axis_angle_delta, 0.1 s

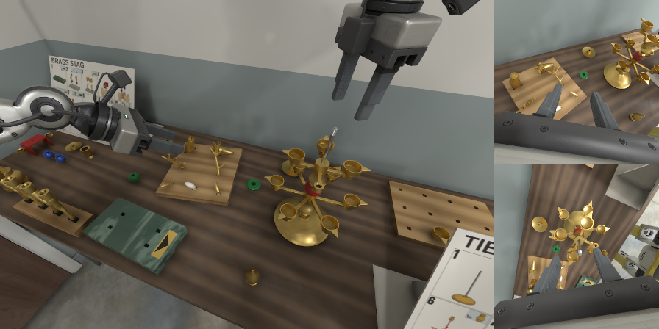R 446 -113 368, 1 1 -100, -92 -38 -1, 56. L 458 230 238, 49 -59 -64, -77 -64 0, 50. Base. Head 8 45. Camera 120 12 529, 70 10 -71, 14 -99 0

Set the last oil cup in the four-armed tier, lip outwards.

right position: -0.3 -5.6 -2.1; rotation: -0.03 0.02 1.00 12.4
left position: 0.0 0.0 0.0; rotation: 0.87 0.37 0.32 0.1
base: 0.0 0.0 0.0
